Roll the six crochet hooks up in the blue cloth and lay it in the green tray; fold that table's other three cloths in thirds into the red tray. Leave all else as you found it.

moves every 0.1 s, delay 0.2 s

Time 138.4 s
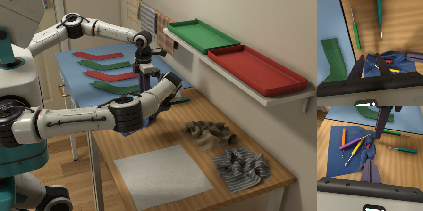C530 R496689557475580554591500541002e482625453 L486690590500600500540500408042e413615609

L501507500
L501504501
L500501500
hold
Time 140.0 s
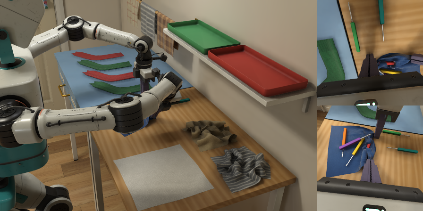C530 R496689557475580554591500541002e482625453 L486694590500600500540500408002e414616609

hold
hold
hold
hold
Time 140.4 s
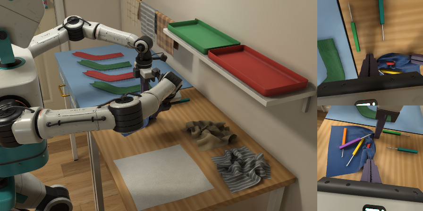C530 R496689557475580554591500541002e482625453 L486694590500600500540500408002e414616609

hold
hold
R501500499 L500499500
R503499498 L501497501
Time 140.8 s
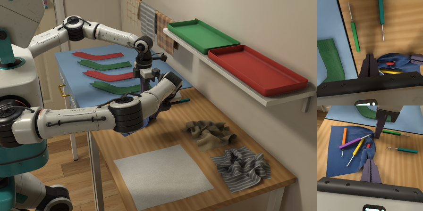C530 R496689557475580554591500541002e482625453 L486694590500600500540500408002e414616609

R504498498 L502496501
R505498497 L502496500
R505498497 L502496501
R505498497 L502495501
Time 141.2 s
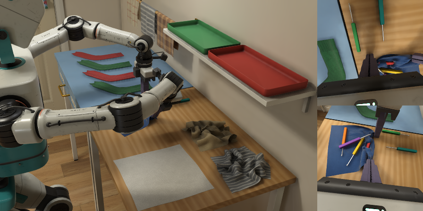C530 R497688556475580554591500541002e482625452 L486693590500600500540500408002e414616608

R504499497 L501496500
R504499497 L501496500
R505499496 L501497501
R505499496 L501498501
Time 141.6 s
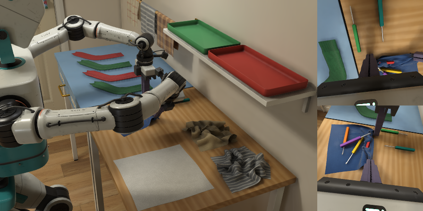C530 R499688555475580554591500541002e482626452 L487691591500600500540500408002e415615608

R504500496
R504500496 L500499500
R504500495
R504500495 L500499501
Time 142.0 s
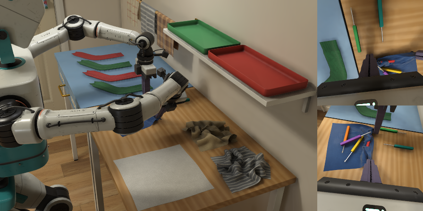C530 R501687554475580554591500541002e482626451 L487690591500600500540500408002e415615607

R504500496 L500499501
R504499496
R504499495 L500499500
R504500495
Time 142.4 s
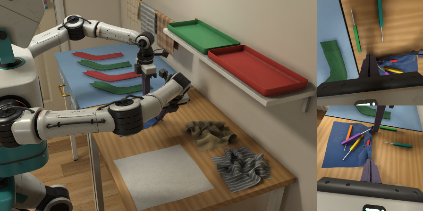C530 R503687552475580554591500541002e482626450 L488690591500600500540500408002e415615607

R504500495
R504500495 L500500501
R504499495 L500499501
R504499495
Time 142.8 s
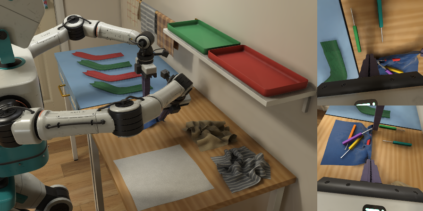C530 R504687550475580554591500541002e482626449 L488690591500600500540500408002e415615607

R504500495
R505500494
R506500493 L499500503501500500500
R506500493 L499499503
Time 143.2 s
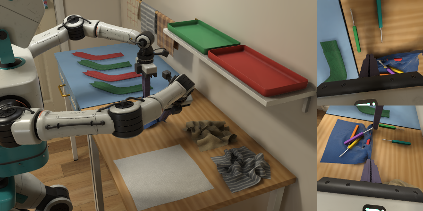C530 R505687549475580555591500541002e482627449 L488689590500600499540499408002e415615607

R506500493
R505500493
hold
R504501495
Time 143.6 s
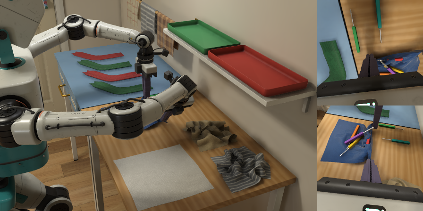C530 R507687547474580555591500542002e482627448 L488689590501600499540499409002e415615607

hold
hold
hold
hold
R504502496 L498503505
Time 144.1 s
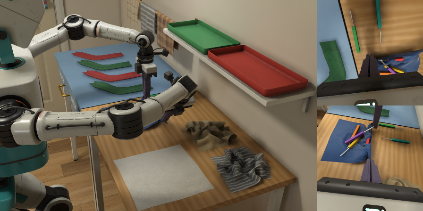C530 R507687547474580555591501542002e482627448 L488689590501600499540499408002e415615607

R504504496 L499504505
R505506497 L499506505
R505507497 L499507505
R505507497 L499507505
